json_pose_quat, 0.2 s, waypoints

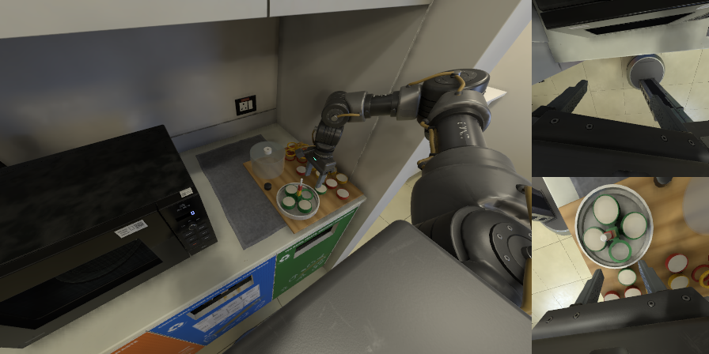R 458 -471 1042, 1 8 -100, 99 -12 0, 62. L 350 329 1313, 0 0 -100, -34 -94 0, 110. Base. Head -32 46. Camera 119 -43 1585, 59 -37 -72, -53 -85 0
{"right": {"position": [0.458, -0.471, 1.042], "rotation": [0.027, -0.747, -0.663, -0.030], "gripper": 0.062}, "left": {"position": [0.350, 0.329, 1.313], "rotation": [0.002, 0.985, -0.174, 0.000], "gripper": 0.110}, "base": [0.000, 0.000, 0.000], "head": [-0.557, 0.803]}

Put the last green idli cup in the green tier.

{"right": {"position": [0.453, -0.532, 1.010], "rotation": [0.066, -0.745, -0.660, -0.075]}, "left": {"position": [0.350, 0.330, 1.313]}, "base": [0.000, 0.000, -0.001], "head": [-0.553, 0.803]}
